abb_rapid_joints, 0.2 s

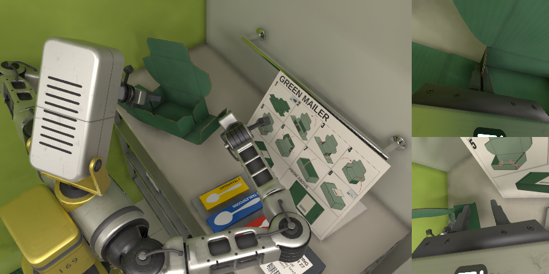R joints 91 34 -93 103 -113 42 -95, 532 10 135, 50 58 -64, 11 -78 -62, 46. L joints 76 87 -100 120 29 -30 85, 478 351 37, 79 -12 -61, 11 -94 33, 2. Torso joints 303. Base. Camera -44 -507 1036, 42 47 -78, 74 -67 0
T_ROB_R: MoveAbsJ [91.3,34.0,-92.9,103.4,-112.7,42.0,-95.2], vmax, fine, tool0;
T_ROB_R: g_MoveTo 46.4;
T_ROB_L: MoveAbsJ [76.4,86.7,-99.8,120.4,29.5,-29.7,85.4], vmax, fine, tool0;
T_ROB_L: g_MoveTo 2.3;
Set_torso [303.0];
Set_base [0.0,0.0,0.0];

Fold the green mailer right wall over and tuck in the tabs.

T_ROB_R: MoveAbsJ [90.1,27.1,-93.1,100.8,-118.3,43.4,-88.8], vmax, fine, tool0;
T_ROB_L: MoveAbsJ [75.8,86.6,-100.0,120.2,26.7,-29.3,88.0], vmax, fine, tool0;
T_ROB_L: g_MoveTo 0.0;
